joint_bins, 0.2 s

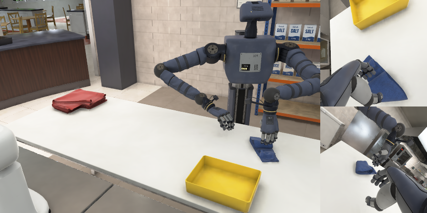R joints 41 73 -83 128 -18 -13 76, 410 -146 57, 31 35 -88, 59 65 47, 38, tips 15 20 124, 21 73 126, 4 73 125, -13 74 122, -28 76 109. L joints 75 15 -83 80 68 -86 60, 536 9 80, -48 4 -88, -88 6 48, 53, tips 15 -13 124, 21 -81 125, 4 -81 125, -13 -81 121, -27 -83 109. Torso joints 692. Base. Camera 1762 -345 783, -91 -12 -41, -11 99 -4

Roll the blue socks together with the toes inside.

128 128 128 128 128 128 128 102 128 128 128 128 128 128 128 128 128 128 128 128 128 128 128 128 135 126 147 116 132 141 139 128 128 128 128 128 128 128 128 128 128 128 128 128 128 128 128 128 128 128
